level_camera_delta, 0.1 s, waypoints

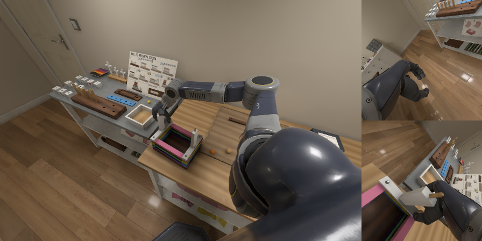R -94 530 511, 18 98 5, -92 15 37, 41, tips 16 14 125, 24 70 125, 6 70 125, -10 41 66, -21 39 59. L -537 400 -21, 0 100 0, 70 0 -72, 32, tips 15 -23 124, 23 -70 125, 7 -70 125, -10 -40 66, -22 -39 59. Base. Head -34 46. Camera 650, 0 72 69, 100 0 0

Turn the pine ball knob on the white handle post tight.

R500501503489445501482t496508500i500500500m500500500r500500500l500500500 L499500501500500500501t500501500i500500500m500500500r500499499l501500499 B500500500 E503499
